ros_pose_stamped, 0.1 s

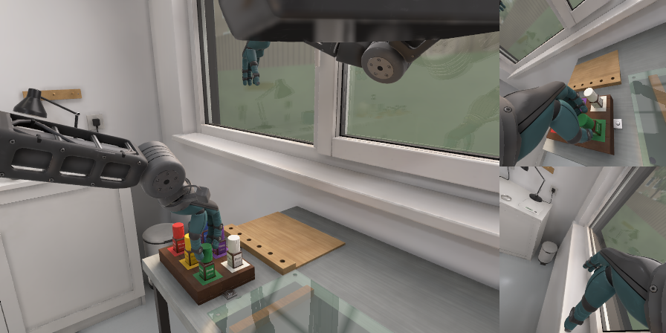R 672 -44 421, 0 0 -100, 100 1 0, 96, tips 15 -12 123, 21 106 124, 4 106 125, -13 107 122. L 272 176 99, -1 0 -100, -80 60 1, 33, tips 15 -22 124, 24 -71 125, 6 -71 125, -10 -40 66. Camera -325 234 432, 93 -25 -27, -26 -96 -3
right_pose: {position: {x: 0.6721, y: -0.0442, z: 0.4207}, orientation: {x: -0.704, y: -0.710, z: 0.001, w: 0.001}}
right_gripper: {position: 0.0960}
right_thumb: {thumb_x: 0.0150, thumb_y: -0.0120, thumb_z: 0.1231}
right_index: {index_x: 0.0211, index_y: 0.1057, index_z: 0.1242}
right_middle: {middle_x: 0.0040, middle_y: 0.1063, middle_z: 0.1253}
right_ring: {ring_x: -0.0125, ring_y: 0.1067, ring_z: 0.1216}
left_pose: {position: {x: 0.2717, y: 0.1759, z: 0.0986}, orientation: {x: 0.447, y: -0.895, z: -0.001, w: 0.005}}
left_gripper: {position: 0.0334}
left_thumb: {thumb_x: 0.0148, thumb_y: -0.0225, thumb_z: 0.1244}
left_index: {index_x: 0.0236, index_y: -0.0710, index_z: 0.1251}
left_middle: {middle_x: 0.0063, middle_y: -0.0706, middle_z: 0.1253}
left_ring: {ring_x: -0.0101, ring_y: -0.0401, ring_z: 0.0658}

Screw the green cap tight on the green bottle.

right_pose: {position: {x: 0.6717, y: -0.0445, z: 0.4205}, orientation: {x: -0.705, y: -0.709, z: 0.001, w: 0.001}}
left_pose: {position: {x: 0.2709, y: 0.1749, z: 0.0976}, orientation: {x: 0.650, y: -0.760, z: -0.003, w: -0.001}}
left_gripper: {position: 0.0332}
left_thumb: {thumb_x: 0.0147, thumb_y: -0.0226, thumb_z: 0.1244}
left_index: {index_x: 0.0236, index_y: -0.0709, index_z: 0.1251}
left_ring: {ring_x: -0.0099, ring_y: -0.0406, ring_z: 0.0657}
